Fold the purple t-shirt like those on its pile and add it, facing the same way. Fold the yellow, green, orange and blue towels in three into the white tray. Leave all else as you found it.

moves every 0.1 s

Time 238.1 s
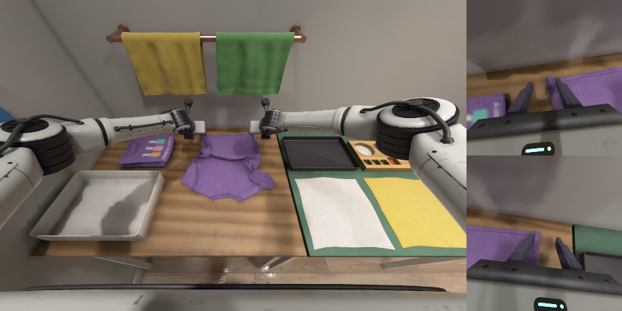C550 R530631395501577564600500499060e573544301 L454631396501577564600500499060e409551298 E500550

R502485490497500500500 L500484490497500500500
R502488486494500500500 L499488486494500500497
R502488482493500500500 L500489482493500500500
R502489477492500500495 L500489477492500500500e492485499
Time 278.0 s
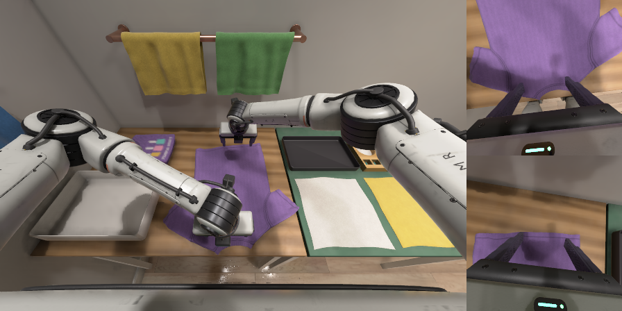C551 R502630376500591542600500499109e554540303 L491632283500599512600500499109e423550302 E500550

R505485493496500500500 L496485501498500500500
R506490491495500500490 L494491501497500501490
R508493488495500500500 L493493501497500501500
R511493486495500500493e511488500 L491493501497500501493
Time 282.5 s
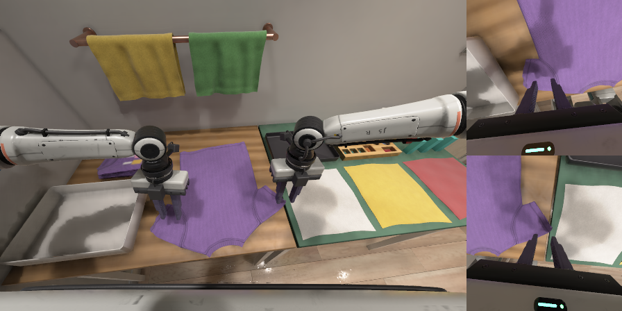C551 R539627307502599486600499507035e600527290 L448627294494597475600505496035e384542283 E500550

R487500505500496500500 L502500501 B500500478
R487500505500496500500 B500500478
R487500506500496500500 B500500477
R486500506500496500500 B500500477
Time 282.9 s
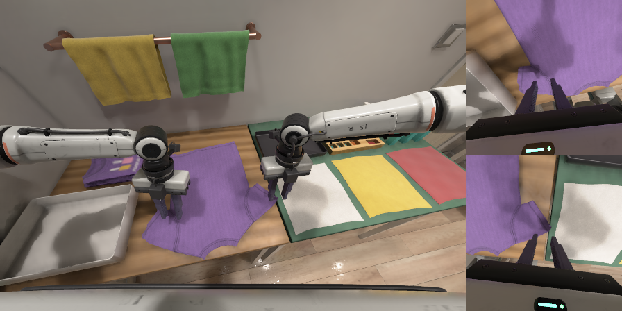C551 R533627309503599485599499514035e594528294 L448627294494597475600505496035e384542284 E500550

R486500505500496501500 B500500478
R486500505500496501500 B500500479
R485500505501496500500 B500500480
R486500505501496500500 L499500500 B500500481
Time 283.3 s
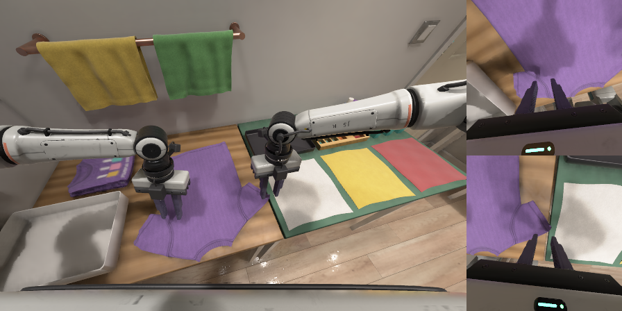C551 R527627311503599486598499520035e588529296 L448627294494597475600505496035e384542284 E500550

R487500504500496500500 L498500499 B500500482
R488500503500496500500 L498500499500499500500 B500500484
R488500503500496500500 L498500499 B500500486
R489500503500497500500 L498500499500499500500 B500500489
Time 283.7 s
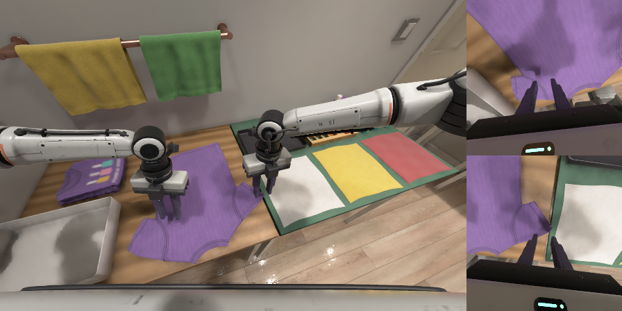C551 R521627313504599486597499526035e583529299 L447627293494597475600505497035e384542284 E500550

R491500502500498500500 L498500498500499500500 B500500491
R492500502500498500500 L497500498 B500500493
R493500501500498500500 L497500499500499500500 B500500495
R495500501 L497500499 B500500497
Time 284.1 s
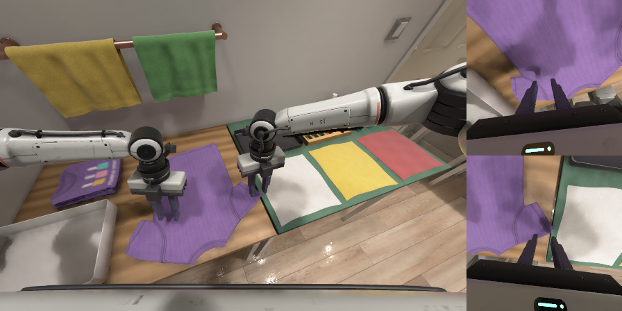C551 R518627313505599486596499529035e579530299 L446627293494597475600505498035e383542283 E500550

R496499501500499500500 L498500498500499500500
R497500501 L498500498
R497500501500499500500 L498500499500499500500
R499500500
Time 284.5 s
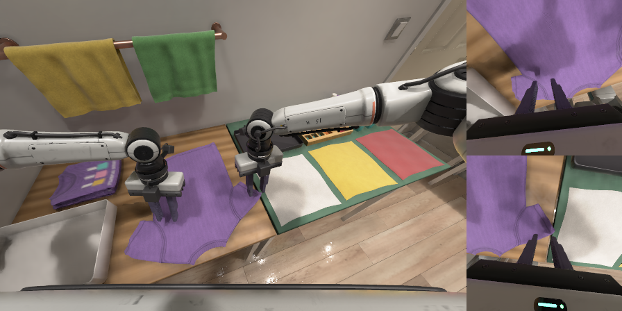C551 R516627314505599486595499530035e578530300 L445627292495597475600505500035e382542282 E500550

hold
hold
hold
L500499502
L503496511503498500500
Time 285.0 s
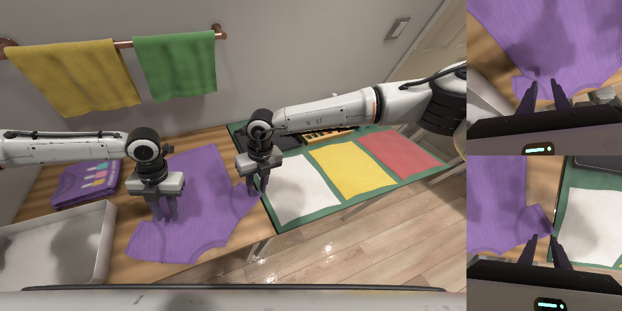C551 R517627314505599486595499530035e578530300 L445627292495597475600505500035e382542282 E500550

R499500501501499500500 L506493520506497500500
L507492526507496501500
R499500500501500501500 L507493528507496501497
R499501501501500501500 L508493529508495500500
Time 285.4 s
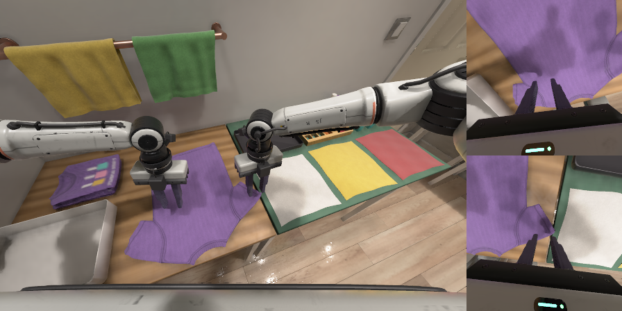C551 R516627314505599487595499531035e578530300 L448624303495599484600506506035e385540285 E500550

R499501501501499501497 L509493530509495500500
R498501501501499501497 L509494532509495501500
R499501501502499500500 L509495533510495501500e511494509
R499501501502499500497 L509496534510495500500e512494509
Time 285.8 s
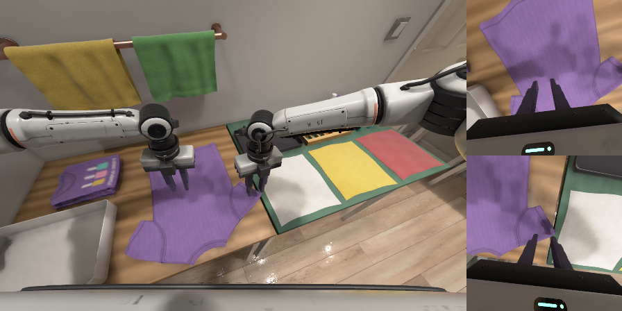C551 R516628314504599489595500532032e578530300 L452621317495600497599505515032e389538288 E500550

R499501501501499501500 L509497535510495500500
R499501501501499501500 L509498536510494500500
R499501501502499501500 L510499536511494501497
R498502501 L511499535511494501500
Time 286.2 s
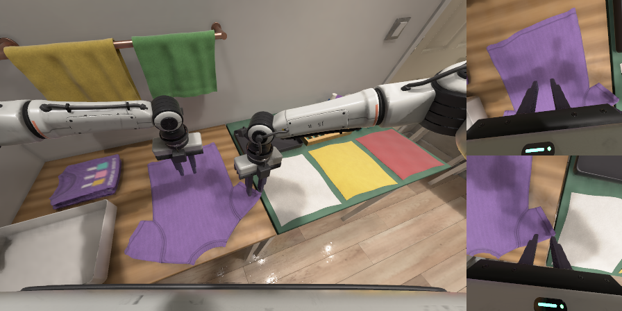C551 R515628315503600492594500533032e579530300 L457620333494599512597503524032e395538292 E500550

R499502501501499501500 L511499536511495500497
R499502501501499501500 L510500536510495500500
R499502502502499501500 L510501536509496501500
L512504536508497501500e523500511
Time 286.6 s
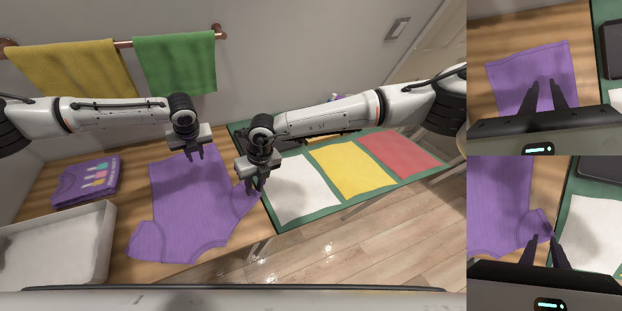C551 R515629316502600494594500535032e579530300 L462620349492596526595500532029e403539297 E500550

R499502501502499500500 L513506536508498501500e524503510
R498502501502499501500 L512508536508498502500e525508509
R498503501502499501500 L511511535507498501500e526509508
R500504501502499500500 L510513532506499501500
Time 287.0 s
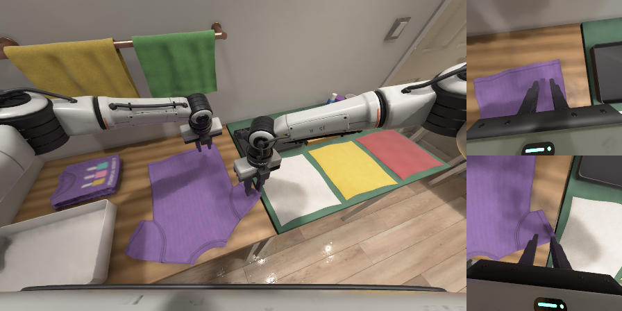C551 R514630316501600497593500536032e579531300 L467624365488593535594498535029e415542301 E500550

R499504501502499501500 L509513529507499501500
R499505501502499501500 L506515525507499501500
R500506501 L504515521506499501500
R499509501 L501517517504499501500
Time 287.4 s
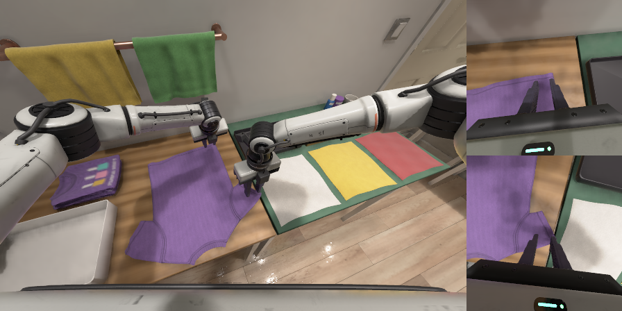C551 R514633317500600500593500537032e579532300 L470631377486589543593497537029e424548302 E500550

R499512501 L499518513
R500508501 L499511507
hold
hold
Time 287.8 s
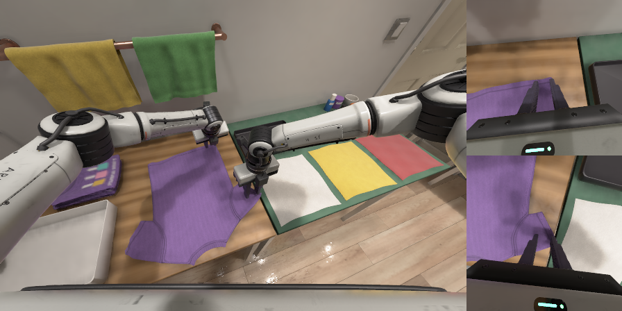C551 R514636317500600500593500537032e578534300 L470636380486589544593497537029e428551302 E500550

R500500500
L500501500
R500502499 L500502501
R501504498 L501504501
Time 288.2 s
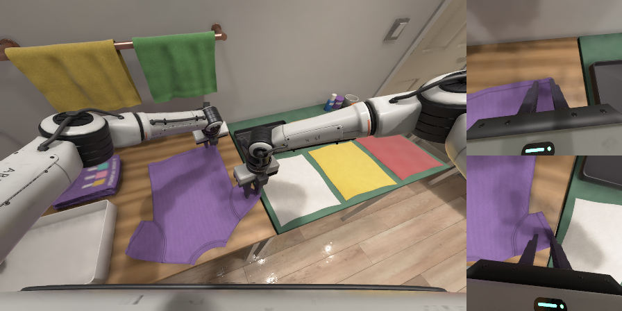C551 R514637317500600500593500537032e578534300 L470636380486588544593497537029e428551302 E500550

R501506498 L501505502
R501506498 L500505502
R500506498 L500505501
R500505498 L500504501
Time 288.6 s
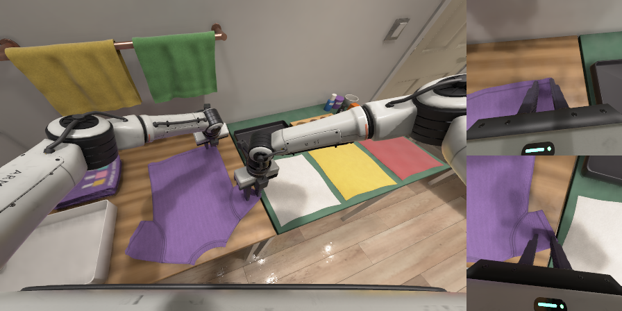C551 R514639316500600500593500537032e578535300 L470638381486589544593497537029e429553302 E500550

L500502501
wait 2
R500501500 L500502501
R500502500
R500503500 L500503501
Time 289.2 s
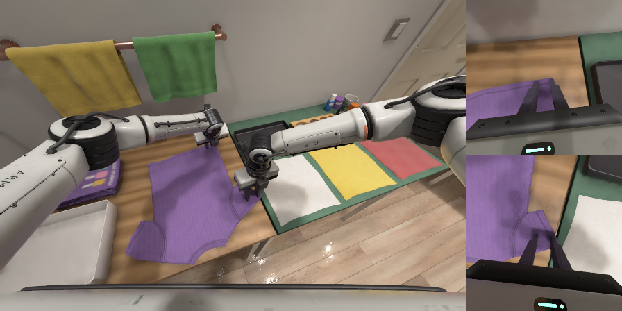C550 R514640316500600500593500537032e578536300 L470639382485588544593497537029e430553302 E500550

R500503500
hold
R501503500 L500504501
hold
R500504500500500500500
hold
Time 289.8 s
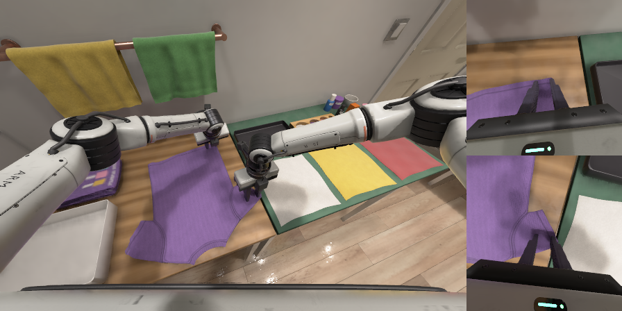C550 R514640316500600500593500537032e578536301 L470639382485588544593497537029e430553302 E500550

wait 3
R500503500500500500494 L499504501500500500496
L499504500
R499503499500500500490 L498504500500500499490
R498503499500500500490 L497504500500500499490
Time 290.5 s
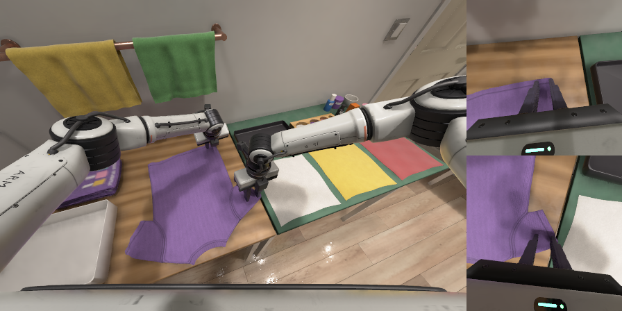C550 R514640316500600501593500537023e578536300 L470639382485588545593497537019e430553302 E500550

R499504499499500500497
R499504499 L498505500
R498503499500500500494 L497505500500500500496
hold
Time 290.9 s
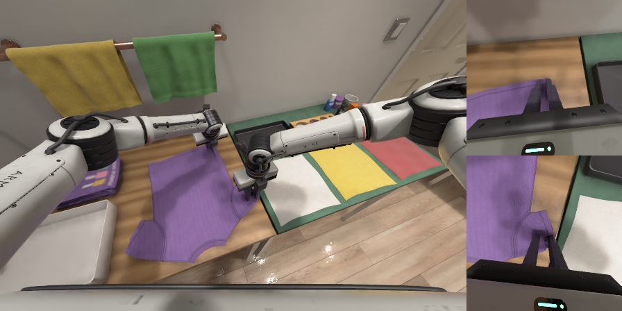C550 R513640316500600501593500537019e577536301 L469639382485588545593496537015e429553302 E500550

R498504499499499500493 L497505499499500500497
hold
R498503499500500500497 L497505500499500500497
hold
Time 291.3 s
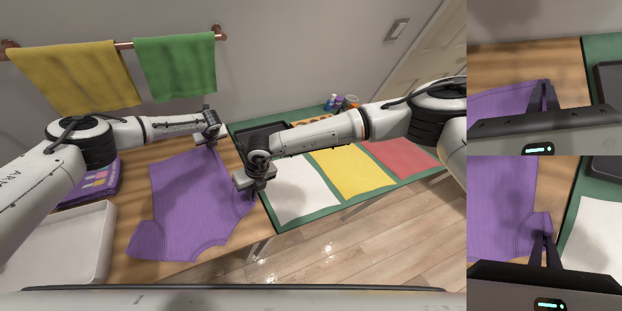C550 R513640315500600501593500538009e577536301 L469639382485588545593497536009e428553302 E500550

R498504499500500500497 L497505500500500500497
R498504499 L496506500
R498503499499500500500
R498504499 L496505499499499500500
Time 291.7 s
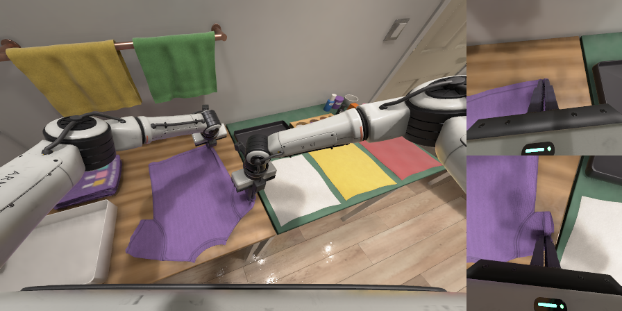C550 R512640315500600501593499537004e576536301 L468639382486588545593496536005e428553302 E500550

R498504499
R497504498 L496506499
hold
R499503499
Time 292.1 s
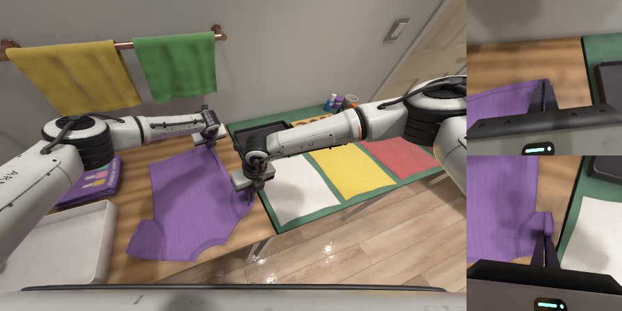C550 R512640315501600501593499537004e575537301 L468639382486588545593496537005e427553302 E500550

hold
R499504499
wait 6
R497497498 L496503499499500499500
R494490497 L495500498
R492486497500500501495 L495497498500500498500
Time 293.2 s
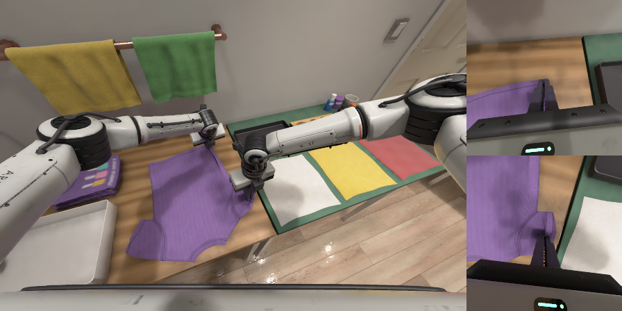C551 R511639314500600500593500538003e575535301 L467639381487588545593496537005e425553302 E500550

R492484497 L496495499
R491484497499500500500 L496493499500500498500
R490485496 L496493498500500498500
R487485495 L495494498501499498500
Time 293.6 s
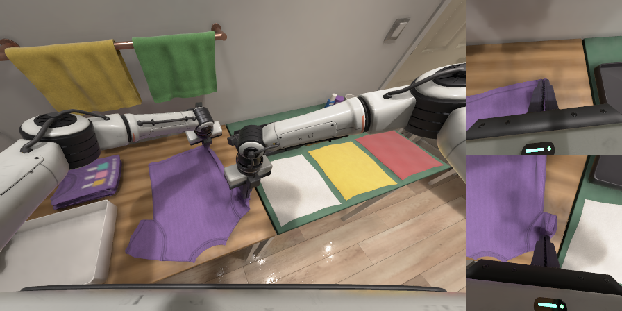C551 R506631313500600499593500537002e574532301 L465636380489589545593493537004e421551301 E500550

R485485493 L495494498501500498500
R484487493 L494494498500500497500
R482488493 L493495497500500497500
R481490493 L493495497501500498500
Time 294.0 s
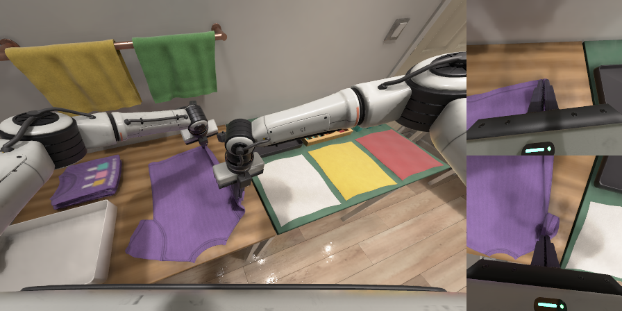C551 R499625309500600499593500537002e568529302 L462633379493588546592489537004e415550300 E500550

R480491492 L493495497501500498500
R479492491 L492496497501500498500
R478494491 L491498496501500497500
R477498491 L491499496
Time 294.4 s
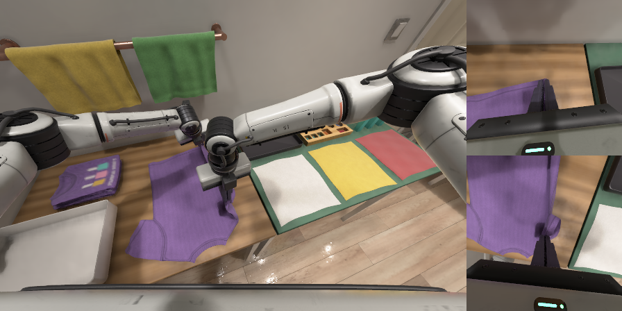C551 R490621306500600499593500537002e560528303 L459631378496588548592484536004e408549298 E500550

R477501491 L492500496500500498500
R478502491 L493501496501500497500
R478503491 L491501496501500497500
R478505491 L492501497501500497500
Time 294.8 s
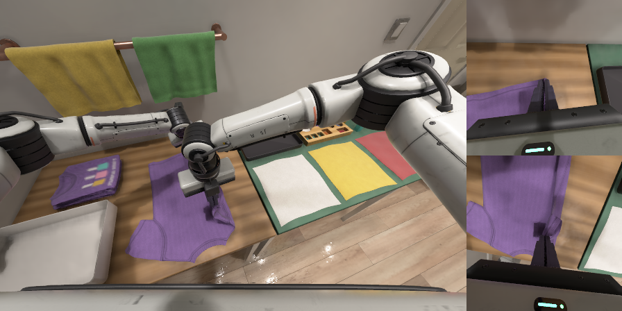C551 R480622302500600499593500537002e550530303 L455631376499587549591481536004e402549295 E500550

R480506492 L493502497
R482509493 L493503497500500498500
R483512493 L494504497501500497500
R484513494 L494505497501500497500
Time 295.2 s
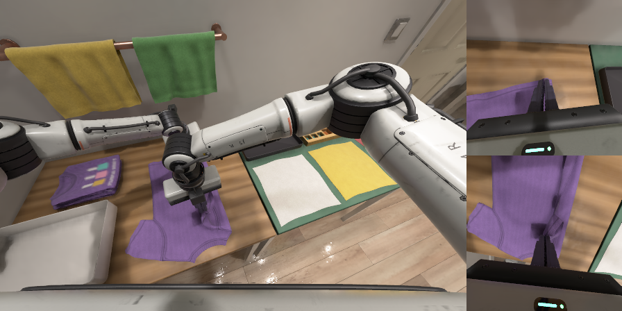C551 R471626298500600499593500537002e542533302 L452633375502587550590477536004e398549293 E500550

R487513495 L495506498
R490514496 L496506499500500498500
R491515496 L497506499501500497500
R492515496 L497505499
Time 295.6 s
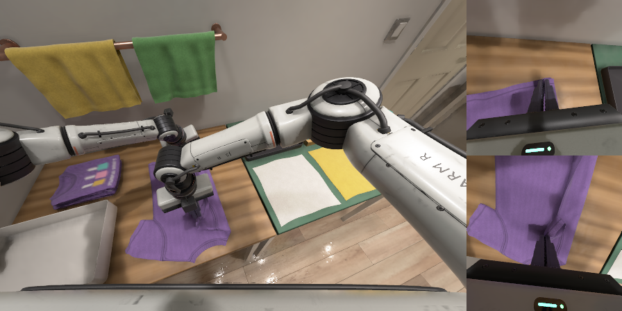C551 R466632296500600499593500538002e536538300 L450635374506586550589473536004e395551291 E500550

R493514497 L497505499501500498500
R497509499 L499504499
R499503500
R500500500
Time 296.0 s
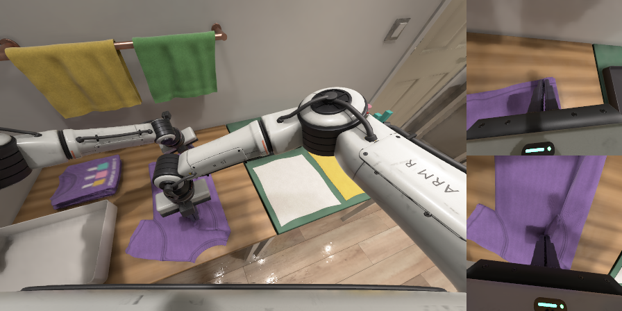C551 R464636296500600499593500538002e534540300 L449637373507586551589471536004e394552290 E500550

hold
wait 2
R500500500500500500520 L500500500500500500517
hold
hold
